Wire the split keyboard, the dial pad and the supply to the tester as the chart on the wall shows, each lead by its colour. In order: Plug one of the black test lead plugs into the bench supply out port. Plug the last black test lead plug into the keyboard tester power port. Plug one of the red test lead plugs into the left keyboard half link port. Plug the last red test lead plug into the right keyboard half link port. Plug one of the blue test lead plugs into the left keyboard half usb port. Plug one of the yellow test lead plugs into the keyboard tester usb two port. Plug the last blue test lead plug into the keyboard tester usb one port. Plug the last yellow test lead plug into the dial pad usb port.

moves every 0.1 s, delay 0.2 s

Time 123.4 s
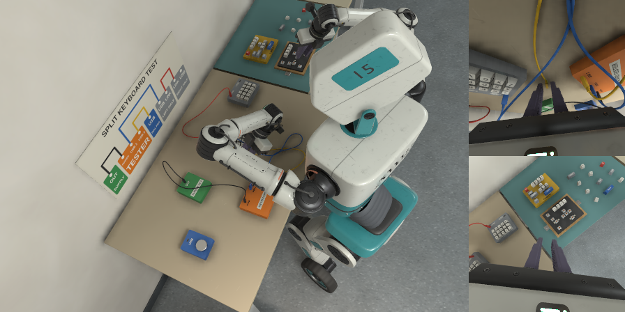C560 R531762506473591530594517530024e617729499 L460801405445577467551500414021e453711379

hold
hold
L499502500500500500479
hold
hold
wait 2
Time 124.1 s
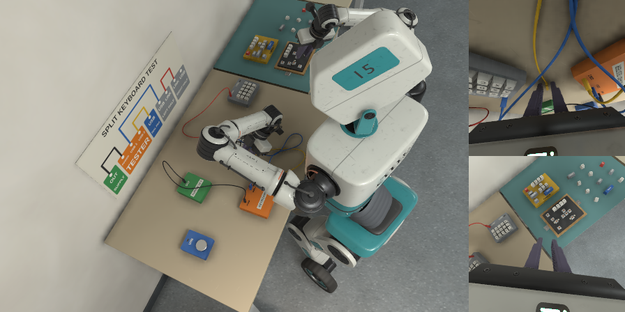C560 R531762506473591530594517530024e617729499 L460802405445576467551500414021e453712380

hold
hold
hold
L496484497501500498500
L491468493503500496500e491475470
L483462484508499489500e483468439
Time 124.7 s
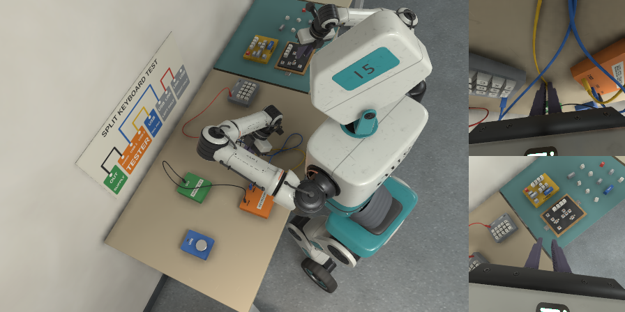C560 R531762506473591530594517530024e617729499 L460802405445576467551500414006e453712380

L477465477512499483500
L473472472514499481500
L472479469515498482500
L471482467515498483500
L470485463515497483500
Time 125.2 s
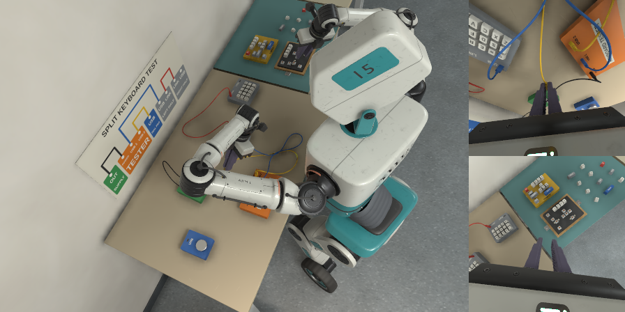C560 R531762506473591530594518530024e617729499 L452786397461590479552503414006e444702342

L468487460516496482500
L466489456517494482500
L466490453517493482500
L467492451518492481500
L468495450518491481500
